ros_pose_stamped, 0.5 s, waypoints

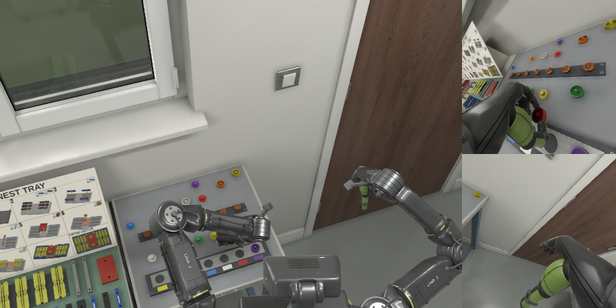R 452 -280 1038, 0 0 -100, 100 0 0, 96, tips 15 -12 123, 21 106 124, 4 106 125, -13 107 122, -28 104 102. L 417 139 842, 2 3 -100, -55 -84 -4, 16, tips 17 -22 107, 18 -62 108, 6 -44 67, -10 -42 59, -22 -41 54. Base. Camera -444 207 2406, 62 -5 -78, -8 -100 0
right_pose: {position: {x: 0.4517, y: -0.2805, z: 1.0383}, orientation: {x: -0.707, y: -0.707, z: 0.001, w: 0.001}}
right_gripper: {position: 0.0960}
right_thumb: {thumb_x: 0.0150, thumb_y: -0.0120, thumb_z: 0.1231}
right_index: {index_x: 0.0211, index_y: 0.1057, index_z: 0.1242}
right_middle: {middle_x: 0.0040, middle_y: 0.1063, middle_z: 0.1253}
right_ring: {ring_x: -0.0125, ring_y: 0.1067, ring_z: 0.1216}
right_little: {little_x: -0.0281, little_y: 0.1044, little_z: 0.1022}
left_pose: {position: {x: 0.4175, y: 0.1386, z: 0.8415}, orientation: {x: -0.958, y: 0.285, z: -0.007, w: 0.016}}
left_gripper: {position: 0.0162}
left_thumb: {thumb_x: 0.0170, thumb_y: -0.0220, thumb_z: 0.1065}
left_index: {index_x: 0.0177, index_y: -0.0625, index_z: 0.1082}
left_middle: {middle_x: 0.0064, middle_y: -0.0439, middle_z: 0.0666}
left_ring: {ring_x: -0.0098, ring_y: -0.0417, ring_z: 0.0587}
left_little: {little_x: -0.0216, little_y: -0.0411, little_z: 0.0535}
base: {forward: 0.0000, left: 0.0000, turn_left: 0.000}

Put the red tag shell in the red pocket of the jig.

right_pose: {position: {x: 0.4519, y: -0.2803, z: 1.0383}, orientation: {x: -0.707, y: -0.707, z: 0.000, w: 0.001}}
left_pose: {position: {x: 0.3823, y: 0.1080, z: 0.8172}, orientation: {x: -0.955, y: 0.297, z: -0.002, w: 0.012}}
left_gripper: {position: 0.0011}
left_thumb: {thumb_x: 0.0171, thumb_y: -0.0237, thumb_z: 0.1062}
left_index: {index_x: 0.0187, index_y: -0.0584, index_z: 0.1065}
left_middle: {middle_x: 0.0064, middle_y: -0.0438, middle_z: 0.0671}
left_ring: {ring_x: -0.0099, ring_y: -0.0418, ring_z: 0.0584}
left_little: {little_x: -0.0212, little_y: -0.0411, little_z: 0.0536}
